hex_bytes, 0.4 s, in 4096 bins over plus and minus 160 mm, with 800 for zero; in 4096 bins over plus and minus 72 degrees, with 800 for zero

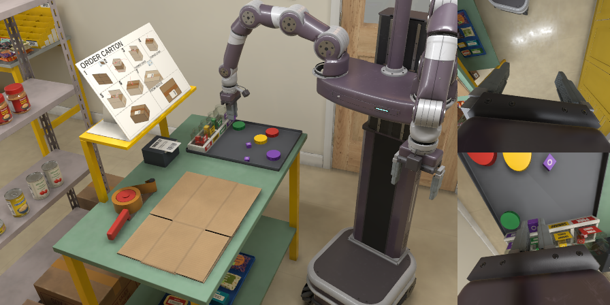R -58 966 1734, 1 100 -1, -48 0 -87, 20. L 440 776 939, 0 100 0, 72 0 -70, 94. Base. Camera 1080, -4 56 83, 100 8 0

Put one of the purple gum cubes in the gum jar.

4465817107F97FF7BFFFF8037FC7FE800800800000800800800
